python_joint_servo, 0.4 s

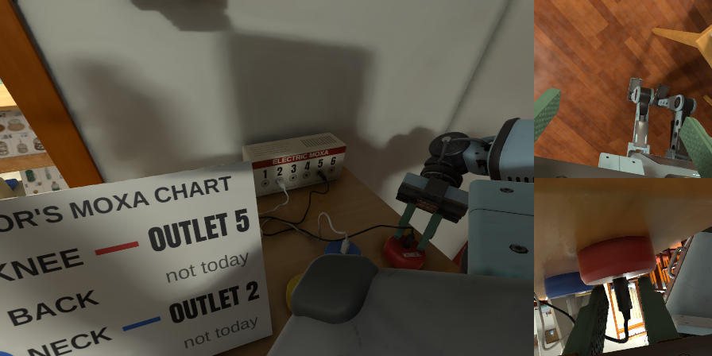R joints 109 134 -98 114 -30 92 -117, 153 -461 844, 8 87 -49, -100 10 1, 29. L joints 26 138 44 97 143 -105 38, 388 294 1154, 0 0 -100, 0 -100 0, 110. Torso joints 270. Base. Head -54 36. Camera 206 -71 1187, 47 -66 -58, -81 -58 0
right.servo_j([1.900, 2.345, -1.710, 1.995, -0.526, 1.606, -2.040])
right.gripper.move(0.029)
left.servo_j([0.460, 2.407, 0.774, 1.696, 2.494, -1.830, 0.668])
left.gripper.move(0.110)
torso.move(0.270)
base.move(0.000, 0.000, 0.000)
head.move(-0.949, 0.622)

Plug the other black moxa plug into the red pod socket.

right.servo_j([1.876, 2.331, -1.617, 1.872, -0.483, 1.732, -2.037])
